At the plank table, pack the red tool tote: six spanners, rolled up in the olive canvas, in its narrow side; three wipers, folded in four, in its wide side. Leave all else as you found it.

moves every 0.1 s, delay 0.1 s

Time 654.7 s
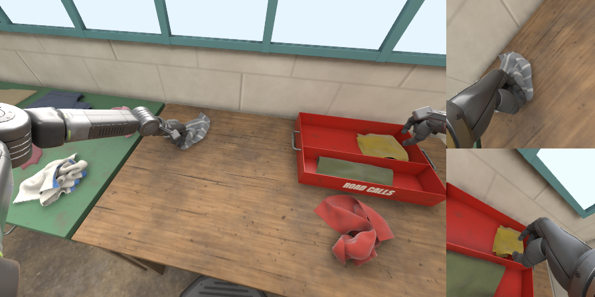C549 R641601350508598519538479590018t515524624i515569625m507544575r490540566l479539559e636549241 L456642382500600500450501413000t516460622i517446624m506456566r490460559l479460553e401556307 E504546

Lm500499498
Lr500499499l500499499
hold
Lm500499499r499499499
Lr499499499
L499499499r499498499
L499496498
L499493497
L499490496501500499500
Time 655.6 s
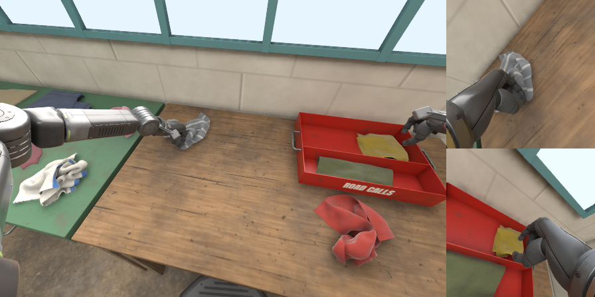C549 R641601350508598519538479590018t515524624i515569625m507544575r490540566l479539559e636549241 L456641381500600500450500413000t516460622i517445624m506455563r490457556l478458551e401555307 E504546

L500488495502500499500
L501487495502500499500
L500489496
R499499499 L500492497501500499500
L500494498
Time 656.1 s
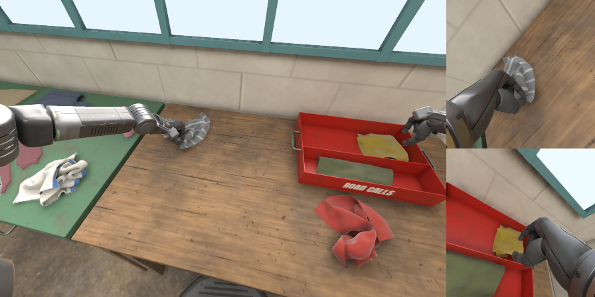C549 R641601350508598519538479590018t515524624i515569625m507544575r490540566l479539559e636549240 L456636380501600503450503413000t516460622i517445624m506455563r489457556l478458551e398553305 E504546

hold
hold
hold
L500496498500499500500
L501492497
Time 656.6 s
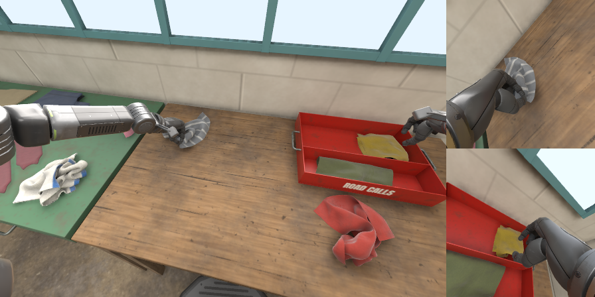C549 R641601350508598519538479590018t515524624i515569625m507544575r490540566l479539559e636549240 L457635379502600503450504413000t516460622i517445624m506455563r489457556l478458551e397552304 E504546

L503486497500498499500
L504482496500496498500e497489497
L506476495501495498500
L508473494501495498500
L508472493500494498500
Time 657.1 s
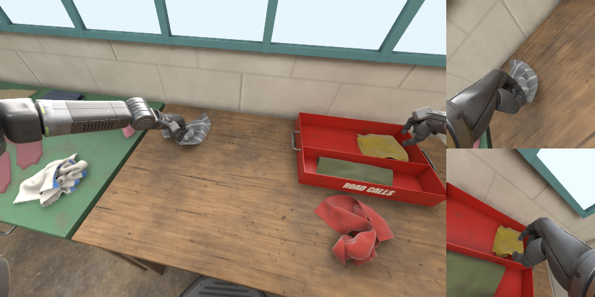C549 R641601350508598519538479590018t515524624i515569625m507544575r490540566l479539559e636549240 L459628378504600504455505411000t516460622i517445624m506455563r489457556l478458551e396548303 E504546

L508471493500494498500
L509472493500494498500
L511473492500495498500e501487499
L513474491500495498500e502487500
L516475491500495498500e504488501
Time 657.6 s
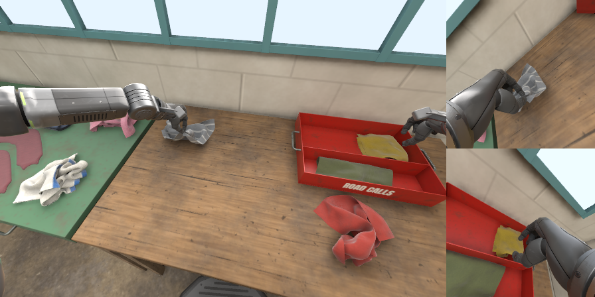C549 R641601350508598519538479590018t515524624i515569625m507544575r490540566l479539559e636549241 L464614375507600505465507407000t516460622i517445624m506455563r489457556l478458551e394543301 E504546

L519478490500494497500e505491502
L522477490500494497500e508490504
L522479488500495498500e510490505
L522478489500495498500
L522479488500495498500
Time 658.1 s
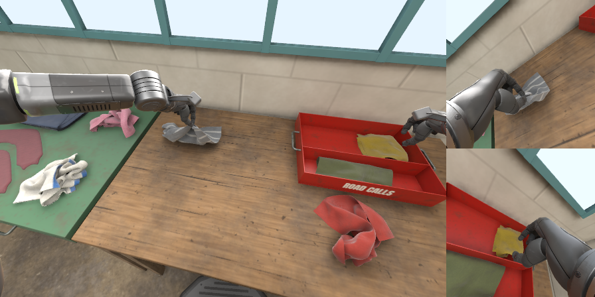C549 R641601350508598519538479590018t515524624i515569625m507544575r490540566l479539559e636549241 L475602370510599506475508404000t516459622i517445624m506455563r489457556l478458551e397537303 E504546

L523479489500495497500
L523479489500495497500
L523482488499495498500
L523485488500495498500e519488507
L523489488500495498500
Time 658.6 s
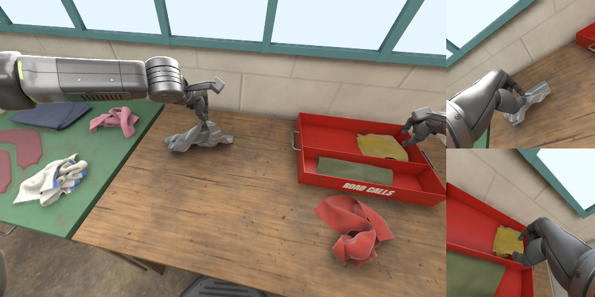C549 R641601350508598519538479590018t515524624i515569625m507544575r490540566l479539559e636549241 L487592364514599506484509402000t516459622i517445624m506455563r489457556l478458551e404532306 E504546

L525494487500496498500
L525497486500497498500
L525499486500497499500
L524499487500496499500e524495508
L523499488500496499500e524494507
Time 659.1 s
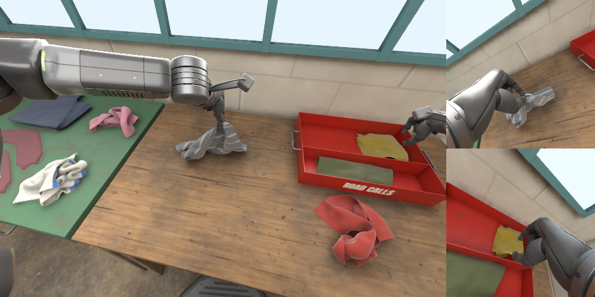C549 R641601350508598519538479590018t515524624i515569625m507544575r490540566l479539559e636549241 L500589358516598508492509401000t516459622i517445624m506455563r489457556l478458551e414529310 E504546

L520499489500497499500
L513498492500498499500
L508499495
R498498499 L503499497
hold
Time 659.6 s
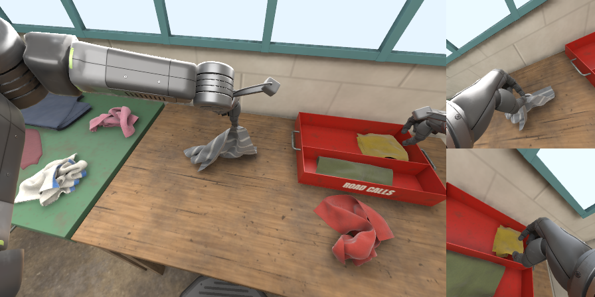C549 R641601350508598519538479590018t515524624i515569625m507544575r490540566l479539559e636549241 L510589353517598508497509400000t515459622i517445624m506455563r489457556l478458551e423527312 E504546

hold
hold
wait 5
L500501497500499500500
L502504495501498500500
L505508491501497500500
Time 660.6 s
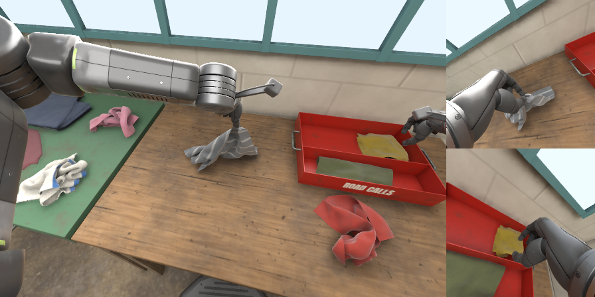C549 R641601350508598519538479590018t515524624i515569625m507544575r490540566l479539559e636549240 L510589353517598508498509400000t515459622i517445624m506455563r489457556l478458551e424528312 E504546

L507512488501495500500
L509516485501494500500
L511518484502494500500
L512518483502493500500e525506506
L512519482502493500500e528505505
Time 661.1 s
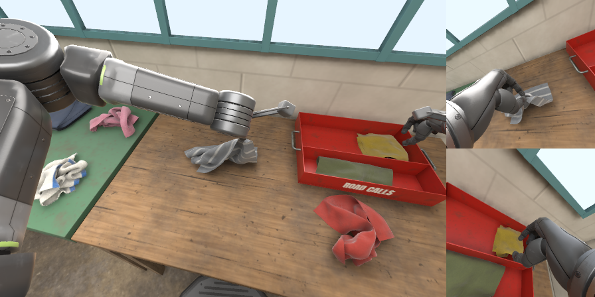C549 R641601350508598519538479590018t515524624i515569625m507544575r490540566l479539559e636549240 L515597346516598512507511401000t515459622i517445624m506455563r489457556l478458551e431531315 E504546

L511519483502493500500
L510519483502493501500
L510519483502493501500
L509519484501493502500
L508519484501494503500
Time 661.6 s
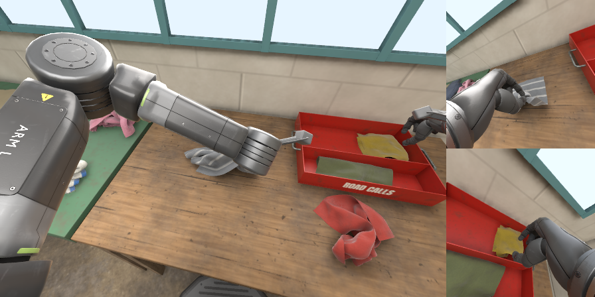C549 R641601350508598519538479590018t515524624i515569625m507544575r490540566l479539559e636549240 L521608338513598518519515403000t515459622i517445624m506455563r489457556l478458551e445535317 E504546

L508519484501494503500
L508519484502494503500e526520500
L508519485502494503500e525527499
L508519485501494503500e523534498
L507520485501493503500e521537497
